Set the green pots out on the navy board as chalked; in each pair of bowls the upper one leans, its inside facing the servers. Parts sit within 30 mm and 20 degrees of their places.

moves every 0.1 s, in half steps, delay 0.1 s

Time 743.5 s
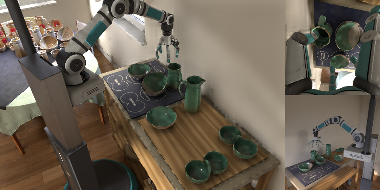C538 R534695614500600500406500533117t500433647i612464630m539554647r461554647l388464630e461592555

hold
R499498497l498499498
hold
B499496500
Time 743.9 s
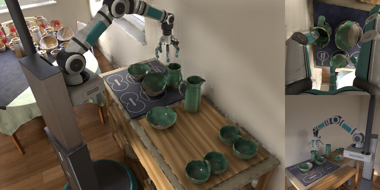C538 R534695614500600500406500533117t500433647i612464630m539554647r461554647l388464630e461591555

Rl499500499 B497489500
B494480500
B491471500
B488463500
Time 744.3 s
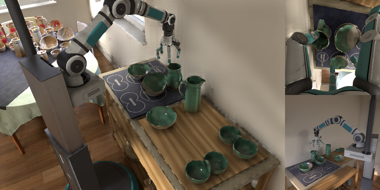C538 R536695611500600500406500533117t500433647i612464630m539554647r461554647l387464629e463591551

B487456500
B485451500
B484446500
B482443500
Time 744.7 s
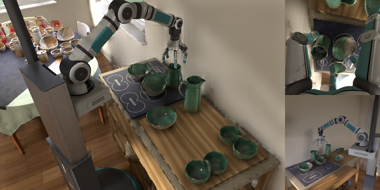C538 R544695593500600500406500533117t500433647i612464630m539554647r461554647l387464629e471591534

B482440500
B482439500
B482439500
B482441500
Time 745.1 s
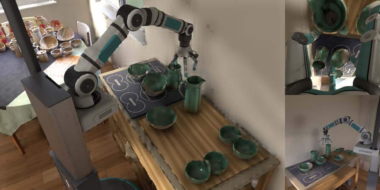C538 R557695565500600500406500533117t500433647i612464630m539554647r461554647l387464629e483591510

B482444500
B484448500
B486453500
B488459500
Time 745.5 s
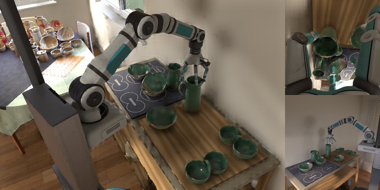C538 R568695543500600500406500533117t500433647i612464630m539554647r461554647l387464629e494591487

B489466500
B492474500
B495482500
B497491500
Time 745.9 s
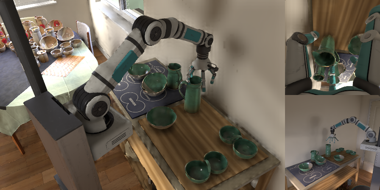C538 R575695530500600500406500533117t500433647i612464630m539554647r461554647l387464629e501592472

hold
hold
hold
hold
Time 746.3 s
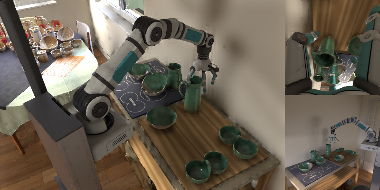C538 R575695529500600500406500533117t500433647i612464630m539554647r461554647l387464629e502592470

hold
R513502477500510500500t500502500m499499500r500499500
R526508458500520500500t500506500m497496500r502496500
R540522437500528500500t500509500m495493500r504494500
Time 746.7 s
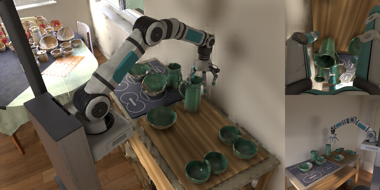C538 R577696526500600500407500538116t500434647i612464630m539554647r461554647l387464629e502591470

R549534423500534500500t500510500m494491500r506492500
R555542417500538500500t500508500m493490500r507491500
R555544417501538498500m493490500r507491500
R553546416501538498500t500505500m493490500r507491500
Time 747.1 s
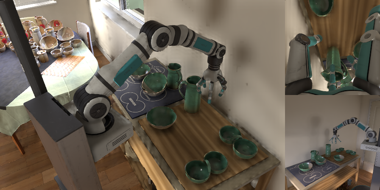C538 R587704510499600500420500560094t500445647i612464630m532544647r467545647l387464629e508594464

R553548416500540500500t500507500m493490500r507491500
R553550416500540500500t500510500m493490500r507490500
R553552416501538498500t500511500m493490500r507490500
R553554418501538498500t500511500m493490500r507490500
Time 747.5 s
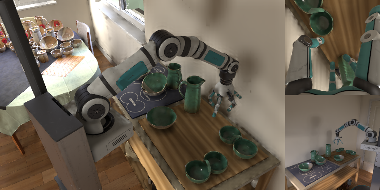C538 R599714493499600500441499581070t500453647i612464630m524533647r475534647l387464629e517602457

R552554420498538499500t500511499m497495499r507490499
R551556422498536499500t500512499m496495499r504495499
R549556423501536498500t500506500m497497500r503496500
R542552433501532498500t500505500r501498500
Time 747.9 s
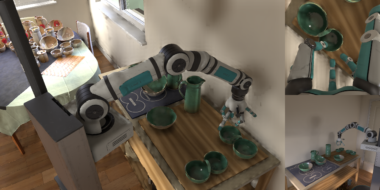C538 R611727476499600500466500594047t500467646i612464630m518525646r482525647l387464629e525614450

R533546447501524498500t500502499m499499499r502498499l501500500
R521536465499516497500t500509497i498500501m496494497r505493497l504501503
R511526478498510499500t500501500i501500499m500499500r500499500l500499500
R504514493t500504499i499500500m497496499r502496499l501500501
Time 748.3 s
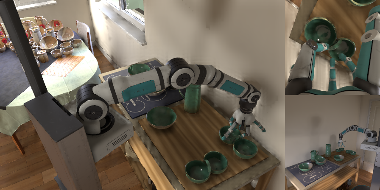C538 R618737465500600500482500598036t500473645i611464631m515521645r485521645l389464630e529626444

R499504497t500497502i502499498m502502502r498503502l498499499
R498496499501500498500
Rt500498501r498503501
hold
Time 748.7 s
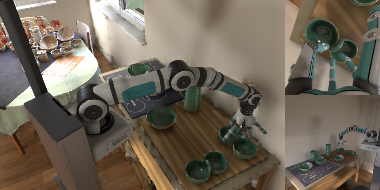C538 R619738465500600500483500599039t500472647i613463629m516522647r484522647l388463629e530628444

R496498501
hold
R497506503t500503500m497497500r503497500
R496518507500498500500t500503499m498498499r502498499
R493530508t500512495i496502504m493490495r507491495l503501503
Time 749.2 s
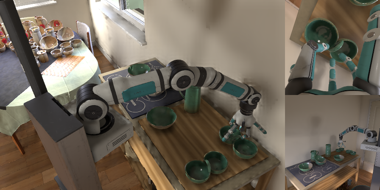C538 R618738465500600500483500599040t500472646i613463629m516522647r483523647l387463629e530628444

R494536506t500502500i500501500m499498500r501498500l500501500
R497532503t500502499i500500501m498498499r501498499
R498524499t500508496i497501503m495493496r505493496l502501502
R498514499t500497501i501499499m501502501r499502501l498499498
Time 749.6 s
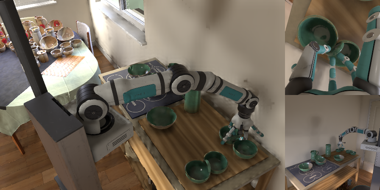C538 R618746466500600500482500598028t500478645i612464630m513517645r487518645l389464631e530635445

R496506499t500504499i499500501m497496499r502497499l499499498
Rt500508497i497501502m495494497r504494497l501500501
Rt500496502i502500498m502502502r498503502l497499497
Rt500494504m504506503l496499496
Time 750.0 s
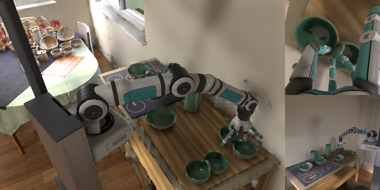C538 R618748466500600500482500598022t500480644i611464631m511515644r488516644l391464632e531636445

Rr495507504l496499496
Rt500497502i502499498r498503502l496499496
R496498501l498499498
hold
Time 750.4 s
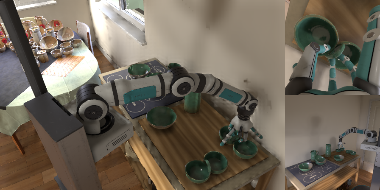C538 R618748466500600500482500598030t500477647i612464630m513518646r486519646l391465633e531636445

hold
R497496501l496499496
hold
Rt500502500m499498500r501498500
Rt500506500m497496500r503495500l497499497
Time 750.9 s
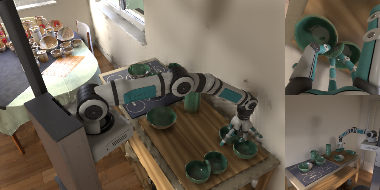C538 R618748467500600500482500598031t500477647i613463629m514519647r486519647l390465632e530636445

hold
Rt500506500m497496500r503495500
Rt500506500m497495500r504495500
Rt500506500m497496500r504495500
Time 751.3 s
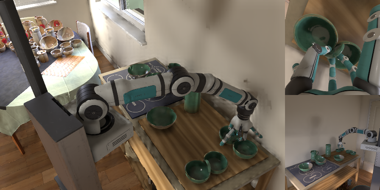C538 R618748467500600500482500598021t500483647i613463629m511516647r489515647l390465632e530636445

Rt500506500m497495500r504495500
Rt500506499m497495499r504495499
Rt500506499m497495499r504495499
Rt500501499m496495499r504494500
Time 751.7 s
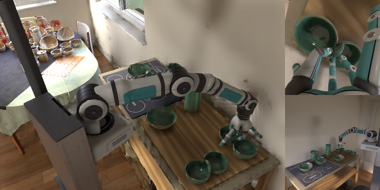C538 R618748467500600500482500598010t500488647i613463629m508511647r492510647l390465632e530636445

Rm496496500r501499499
Rm495495501
Rt500502499m495495501r503497497
Rt500513493i497501502m493492492r510488492l498499498
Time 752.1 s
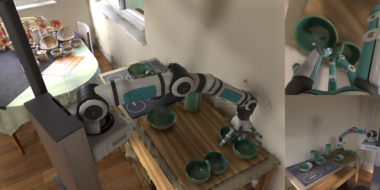C538 R618748467500600500482500598005t500489647i613463629m506507648r493508648l390465632e530636445

Rt500523485i494502505m487484483r516480485l501500501
Rt500529477i494502505m483480476r519475478l504501503
R498492499t500526479i494502505l506502505
R498482499i494502505m484482481r518476480l506502505
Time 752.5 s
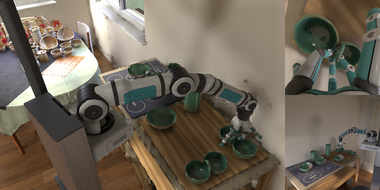C538 R618749467500600500482500598000t500494645i608465633m506503646r495506647l392465634e530636445

R496468499i494502505l506502505
R498454499i494502504
R498442499i494502504r518476479
R498446499i493502504
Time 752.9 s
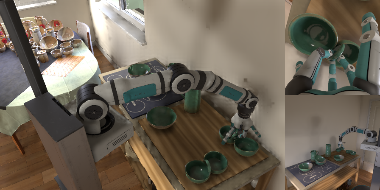C538 R618744467500600500482500598000t500494644i602467638m506503645r496505647l399467639e530632445

R496456499i493502504
R496474499i493502504
Ri494502503
Ri495502503
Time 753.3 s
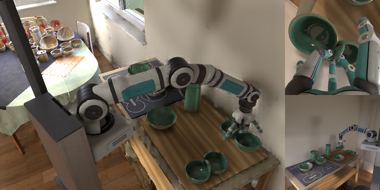C538 R618735467500600500482500598000t500494644i594469643m506503645r496505648l400467640e529625445

hold
R493492502
R476482509
R456470520
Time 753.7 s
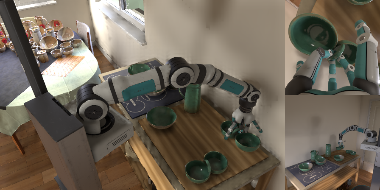C538 R617735467500600500482500598000t500494644i589471645m506503645r496505648l400467640e529625445

R429464534
R409466545
R399472550
R399476550
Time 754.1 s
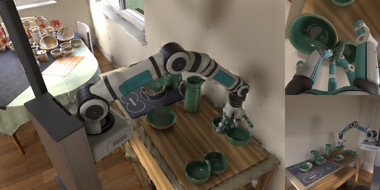C538 R604730474501600500482500598000t500494644i589471645m506503645r496505648l400467640e523608449

R401478551
R400480553
R399482555
R401482555
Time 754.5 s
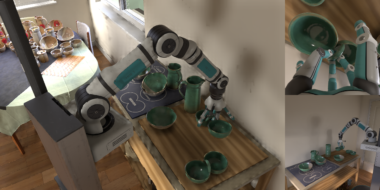C538 R582726485501600500482500598000t500494644i589471645m506503645r496505648l400467640e513594454

R405484556
R404486558
R404488560
R406488561
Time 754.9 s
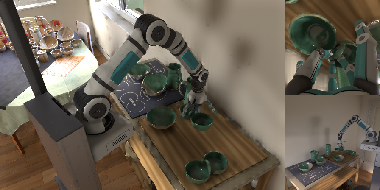C538 R564724496501600500482500598000t500494644i589471645m506503645r496505648l400467640e503585461

R408490561
R409490564
R409492564
R409492564
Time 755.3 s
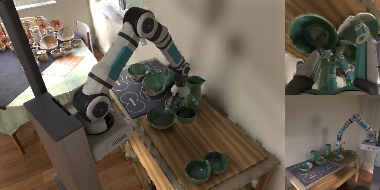C538 R544723510501600500482500598000t500494644i589471645m506503645r496505648l400467640e493581468

R410494566
R412496567
R414498568
R415500570
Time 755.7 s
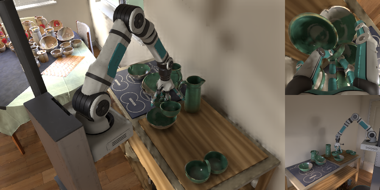C538 R522722527501600500482500598000t500494644i589471645m506503645r496505648l400467640e483580475

R415502570
R417504571
R419504573
R419508573
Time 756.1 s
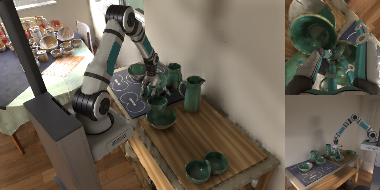C538 R503724543501600500482500598000t500494644i589471645m506503645r496505648l400467640e474583484

R421512574
R423516574
R424522575
R427530574
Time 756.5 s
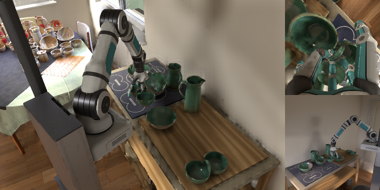C538 R486728559500600499482501598000t500494644i589471645m506503645r496505648l400467640e465590493

R433540569
R441550561
R459558544
R478558525
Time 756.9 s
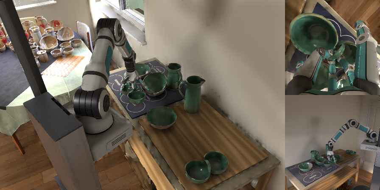C538 R471737575500600499482501598000t500494644i589471645m506503645r496505648l400467640e458603503

R491546508
R498530499
R501512496
Rr517477478
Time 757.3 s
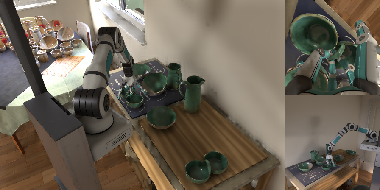C538 R468749579500600500482500598000t500494644i589471645m506503645r496505648l400467640e457613507

hold
hold
R499502497t500511492i512496493m491493492r507490490l494498496
R499504497t500497502i515495491m499503501r498502499l491497493
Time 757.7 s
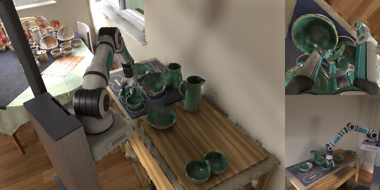C538 R468749579500600500482500598000t500494644i589471645m507502645r497505647l400467640e457613507

Rt500493502i515495491m501507501r496505499
Rt500489502i512496491m502509501r495507500l493498494
Rt500487501i510497492m504510500r495508499
Rt500488501m505510501r494509500l496499496
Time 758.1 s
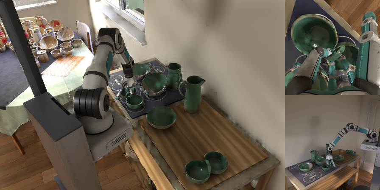C538 R468750579500600500482500598004t500490646i604466637m508506646r493508647l392465634e457614508

Rt500493500i505498496
Rt500498500
Rm501502500
Ri501500499
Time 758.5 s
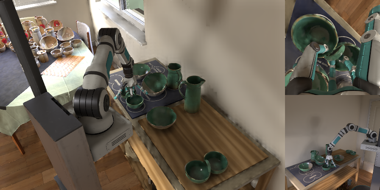C538 R468750579500600500482500598026t500478646i612464630m512516647r488517646l391465633e457614508

hold
Ri502499498
R501496496
hold
R501498496i501500499
R501498496
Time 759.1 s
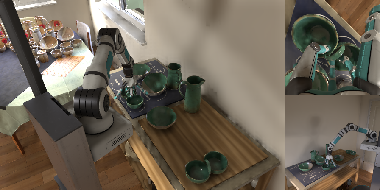C538 R468750579500600500482500598028t500478646i613463629m513517647r487518647l391465633e457614508

hold
Ri502500498
R501484498t500496500i502499498m502503500r498503500
R501460498t500493500m504506500r497505500
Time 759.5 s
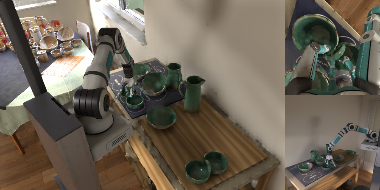C538 R468750578500600500482500598028t500478646i611464631m513517647r487518647l391465633e457614508

R503444490500502500500r497505500
R511444478500504500500
R525454460500510500500
R541466435500520500500
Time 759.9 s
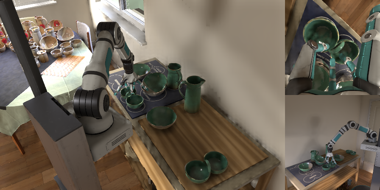C538 R470739576500600500484500599040t500471646i613463629m516523647r484523647l391465633e458606504

R553476416500524500500
R558482407500526500500
R559486405500528500500
R559488405498528499500
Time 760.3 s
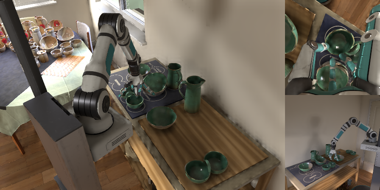C538 R481735558500600501503499600041t500471646i613463629m517523647r483523647l391465633e463594497

R559490405498528499500
R561490406500528500500
R561492406500528500500
R559494405498528499500
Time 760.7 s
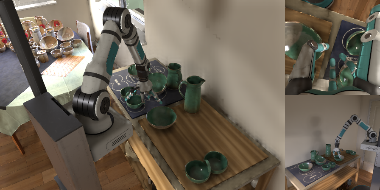C538 R495733538500600501524499597041t500471646i613463629m517523647r483523647l391465633e471585488

R559494405498526499500
R561494406500526500500
R561496404500528500500
R559498403498528499500
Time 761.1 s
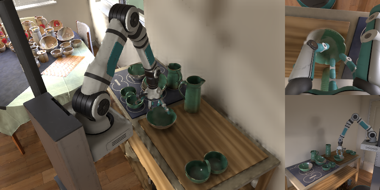C538 R508732518500600501543500590041t500471646i613463629m517523647r483523647l391465633e479580478

R559498405498528499500
R559498405500528500500
R561498406500528500500
R561498406499528497500
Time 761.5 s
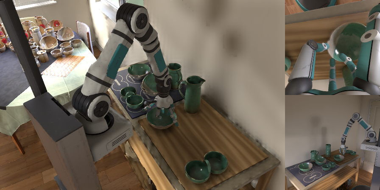C538 R521732498499600501561500579041t500471646i613463629m517523647r483523647l391465633e488578468

R559498405499526497500
R559500405498526499500
R561502406500528500500
R561502406500528500500
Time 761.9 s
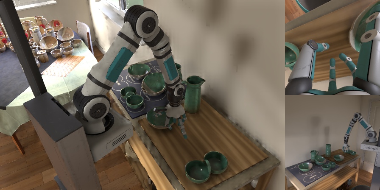C538 R534732478500600500576500565041t500471646i613463629m517523647r483523647l391465633e496577457

R559502405498528499500
R558502407498528499500
R558504407498528499500
R558504407498528499500
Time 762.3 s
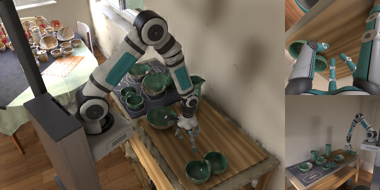C538 R547733458499600501588500548041t500471646i613463629m517523647r483523647l391465633e504578445

R560506408499526497500
R558508409501526498500
R551510415500526500500
R543510428498522499500
